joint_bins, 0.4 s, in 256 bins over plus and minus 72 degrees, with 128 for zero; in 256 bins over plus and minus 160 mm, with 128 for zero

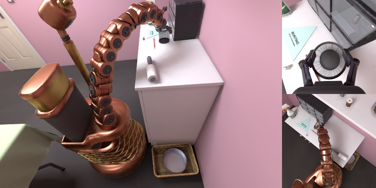R joints -46 8 2 13 9 21 163, 505 508 920, 35 60 -72, 86 -51 -1, 79. Torso joints 207. Camera 409 -482 1323, -12 67 -73, 99 3 -13

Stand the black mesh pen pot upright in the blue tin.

128 128 128 126 128 130 129 183 128
